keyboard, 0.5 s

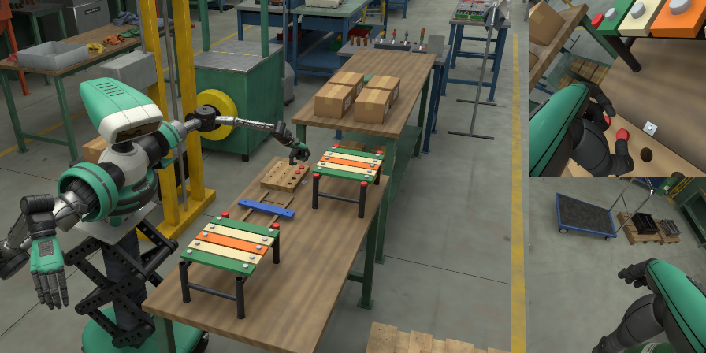R -534 873 1017, 1 100 1, 36 0 -93, 96, tips 15 -12 123, 21 106 124, 4 106 125, -13 107 122, -28 104 102. L 141 1087 2095, 0 100 -1, -81 0 -59, 20, tips 17 -23 106, 17 -72 107, 6 -43 74, -10 -40 66, -21 -39 60. Base. Camera 1179, -1 48 88, 100 2 0

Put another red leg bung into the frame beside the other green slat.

L> a4 f47 w31 q5
